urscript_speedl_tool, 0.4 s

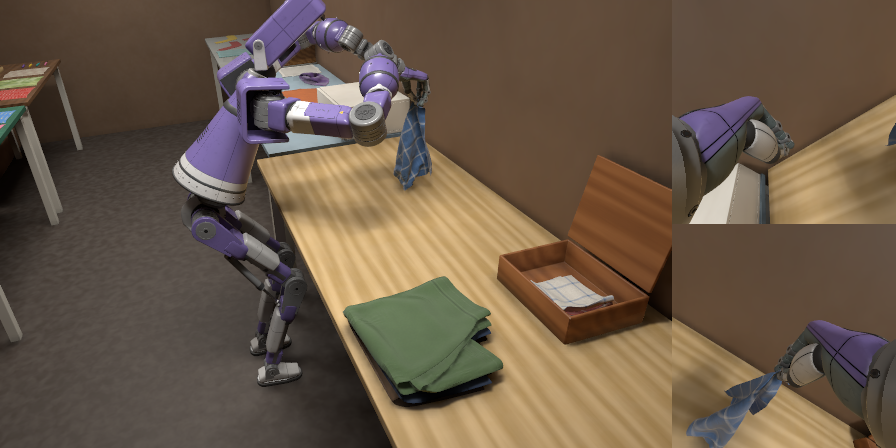R 241 505 1699, 20 98 10, 92 -22 33, 0, tips 14 43 123, 21 50 125, 5 48 126, -12 47 122. L 173 501 1919, 19 98 7, -93 21 -30, 0, tips 13 -46 122, 23 -50 126, 3 -51 126, -13 -50 122. Base. Camera 820, -3 49 87, 100 5 0

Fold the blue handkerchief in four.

speedl(in_tool([0.003, 0.003, -0.006, 0.02, -0.04, -0.06]), a=5) # right
rq_move(255) # right
set_thumb([0.000, 0.000, 0.000]) # right
set_index([0.000, 0.000, 0.000]) # right
set_middle([0.000, 0.000, 0.000]) # right
set_ring([0.000, 0.000, 0.000]) # right
speedl(in_tool([-0.005, -0.002, 0.005, 0.00, 0.02, 0.01]), a=5) # left
rq_move(255) # left
set_thumb([-0.002, 0.002, -0.001]) # left
set_index([0.004, -0.002, 0.001]) # left
set_middle([0.000, 0.000, 0.000]) # left
set_ring([0.000, 0.000, 0.000]) # left
set_base([0.000, 0.000, 0.000])
